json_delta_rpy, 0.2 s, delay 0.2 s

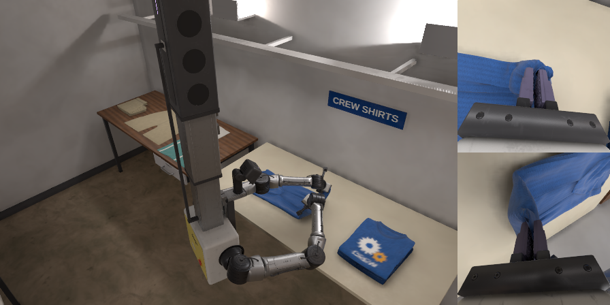R 626 59 135, 14 60 -79, -43 75 50, 5. L 817 136 138, 65 28 -71, 39 -92 0, 7. Base. Camera -324 -1131 1529, 31 77 -55, 91 -41 -7

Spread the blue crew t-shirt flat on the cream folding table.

{"right": {"position": {"x": -2.2, "y": 4.7, "z": 6.8}, "grip": 0.05}, "left": {"position": {"x": -2.4, "y": 4.7, "z": 6.9}, "grip": 0.06}}
